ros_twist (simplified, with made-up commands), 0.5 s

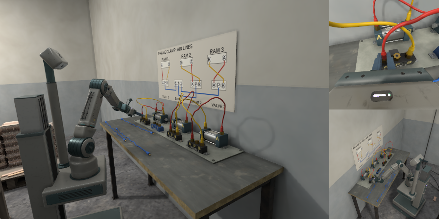R 491 472 77, 88 10 -47, 11 -99 -2, 14. Base. Camera 227 -1091 429, 29 94 -20, 95 -30 -4

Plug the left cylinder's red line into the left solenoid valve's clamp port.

twist: {linear: {x: 0.000, y: 0.000, z: -0.011}, angular: {x: 0.00, y: 0.00, z: 0.00}}
gripper: {position: 0.000}
cmd_vel: {linear: {x: 0.000, y: 0.000}, angular: {z: 0.000}}
